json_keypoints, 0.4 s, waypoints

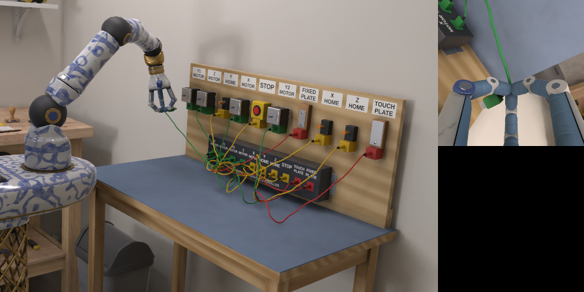R 590 119 208, 15 -18 -97, -43 88 -23, 1, tips 0 -8 132, 8 4 132, -8 5 133. Base. Camera -693 -1588 582, 66 71 -23, 74 -67 7
{"arm": {"points": [571.9, 140.7, 325.1, 594.5, 109.9, 210.8, 585.3, 128.7, 205.9], "thumb": [0.0, -8.5, 132.4], "index": [7.7, 3.8, 132.2], "middle": [-7.6, 5.0, 132.6]}, "base": [0.0, 0.0, 0.000]}

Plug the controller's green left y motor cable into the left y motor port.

{"arm": {"points": [648.3, 169.9, 324.2, 663.9, 110.1, 220.8, 656.1, 126.3, 212.2], "thumb": [0.0, -1.1, 127.6], "index": [-1.2, -1.2, 125.2], "middle": [1.9, -1.2, 125.3]}, "base": [0.0, 0.2, 0.000]}
